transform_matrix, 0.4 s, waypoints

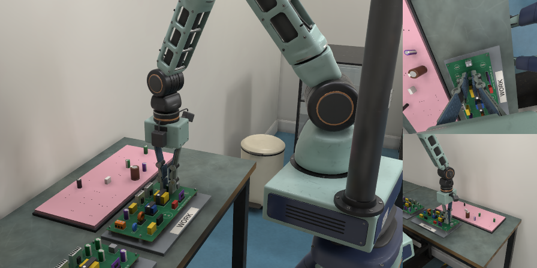R 409 68 34, 1 1 -100, -99 -15 -1, 12. Base. Camera -236 931 630, 49 -78 -39, -85 -53 0
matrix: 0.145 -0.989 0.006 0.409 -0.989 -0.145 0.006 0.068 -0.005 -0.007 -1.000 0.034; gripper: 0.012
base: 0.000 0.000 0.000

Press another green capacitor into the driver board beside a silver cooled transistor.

matrix: 0.154 -0.988 0.007 0.409 -0.988 -0.154 0.003 0.068 -0.002 -0.007 -1.000 0.034; gripper: 0.027
